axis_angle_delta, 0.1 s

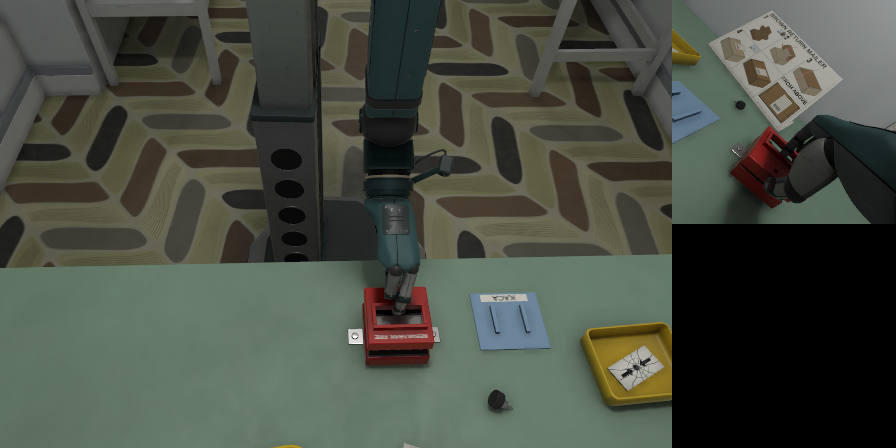R 90 -500 61, -1 -28 -96, 5 -96 27, 19, tips 15 22 124, 15 69 125, 7 45 63. Base. Camera 15 -859 701, -1 60 -80, 100 3 1

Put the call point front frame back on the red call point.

position: -0.1 -0.2 -0.3; rotation: -0.24 0.58 -0.78 0.1; gripper: 0.4; thumb: 0.1 1.1 -0.2; index: 0.1 -1.0 -0.2; middle: 0.0 0.0 0.0
base: 0.0 0.0 0.0
